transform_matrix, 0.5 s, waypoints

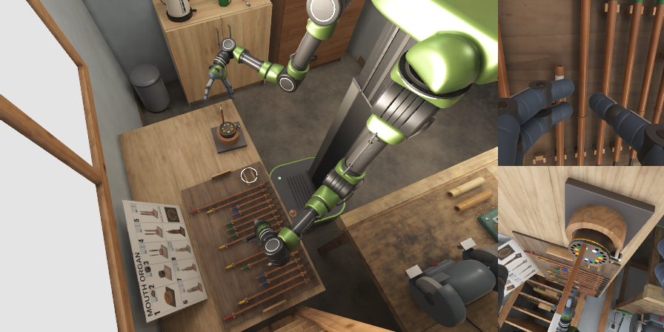R 465 -378 936, 18 65 -73, -91 -18 -38, 126, tips 0 -75 146, 12 74 147, -12 74 147. L 465 302 833, 9 -20 -98, 4 -98 20, 13, tips 0 16 146, 12 -15 146, -12 -14 147. Base. Camera 559 502 1911, -12 -43 -90, -96 28 0
right matrix: 0.384 -0.906 0.178 0.465 -0.733 -0.183 0.655 -0.378 -0.561 -0.382 -0.734 0.936; gripper: 0.126; thumb: 0.000 -0.075 0.146; index: 0.012 0.074 0.147; middle: -0.012 0.074 0.147
left matrix: 0.995 0.044 0.094 0.465 0.062 -0.978 -0.199 0.302 0.083 0.204 -0.975 0.833; gripper: 0.013; thumb: 0.000 0.016 0.146; index: 0.012 -0.015 0.146; middle: -0.012 -0.014 0.147
base: 0.000 0.000 0.000

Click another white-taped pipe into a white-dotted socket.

right matrix: 0.385 -0.906 0.178 0.465 -0.733 -0.183 0.655 -0.379 -0.561 -0.382 -0.734 0.936
left matrix: 0.994 0.111 0.022 0.467 0.113 -0.979 -0.170 0.322 0.003 0.171 -0.985 0.815; thumb: 0.000 0.015 0.146; middle: -0.012 -0.015 0.147
